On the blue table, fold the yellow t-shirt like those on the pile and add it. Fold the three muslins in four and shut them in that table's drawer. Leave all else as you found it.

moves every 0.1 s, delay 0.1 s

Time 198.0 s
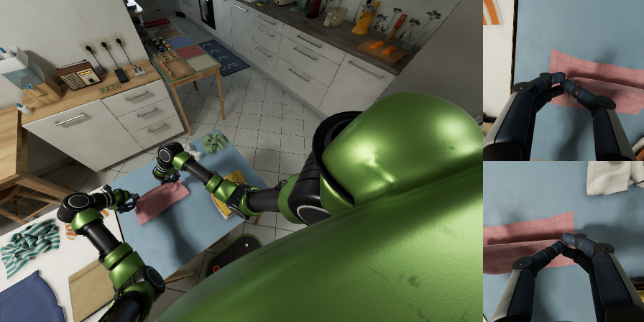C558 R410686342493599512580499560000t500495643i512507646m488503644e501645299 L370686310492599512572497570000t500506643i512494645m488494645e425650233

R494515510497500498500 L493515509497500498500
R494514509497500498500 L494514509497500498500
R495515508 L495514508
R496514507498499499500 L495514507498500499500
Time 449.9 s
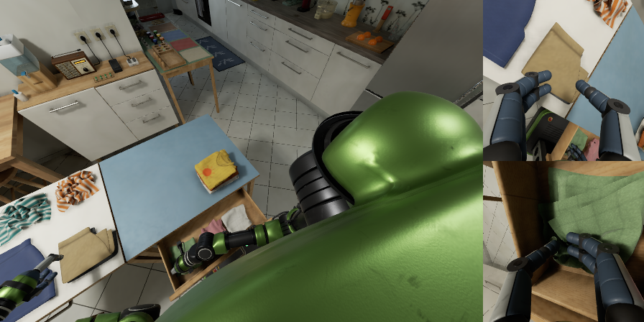C558 R435720248462592490573536559010t500486645i512513646m488513647e553656278 L344664247472585544539468586037t500528645i512474647m488474646e433655211

R493499511503500502500
R494499509503500502500
R496499507503500502500
hold
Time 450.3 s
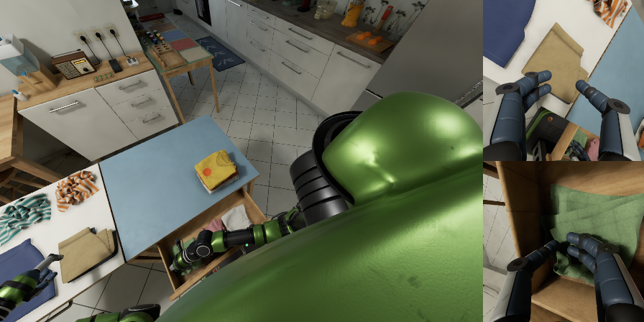C558 R433720252460592493572536560010t500486645i512513646m488513647e551656277 L344664247472585544539468586037t500528645i512474647m488474646e433655211

hold
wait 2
R501501500501500501500
R501503499
R501504499
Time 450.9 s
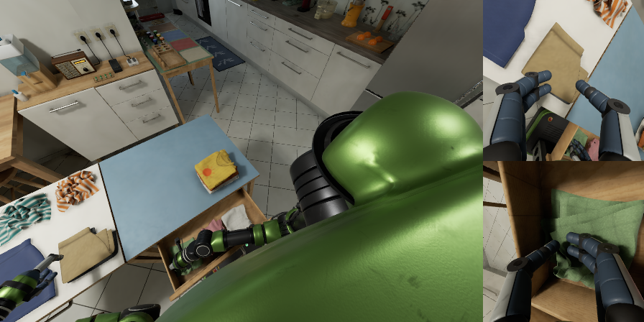C558 R432720252459591494571536560010t500486645i512513646m488513647e551656277 L344664247472585544539468586037t500528645i512474647m488474646e433655211

R501504499501500501500
R500502500502500501500
R500501501
R498500502502500501500
